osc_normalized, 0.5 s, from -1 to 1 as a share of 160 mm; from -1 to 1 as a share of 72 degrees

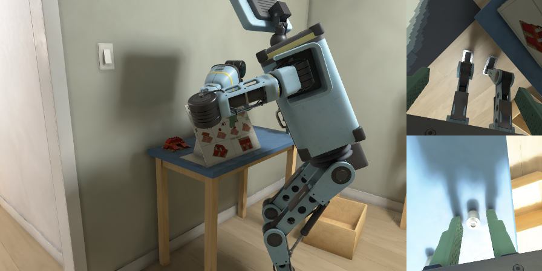R -28 -610 18, 1 0 -100, -54 -84 0, 31. L 279 107 228, 0 0 -100, 0 -100 0, 110. Base. Camera 193 1333 492, 16 -95 -26, -99 -17 1

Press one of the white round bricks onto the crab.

[0.007, 0.006, 0.020, 0.000, 0.000, 0.000, 0.99, 0.000, 0.000, 0.000, 0.000, 0.000, 0.000, -1.00, 0.000, 0.000, 0.000]
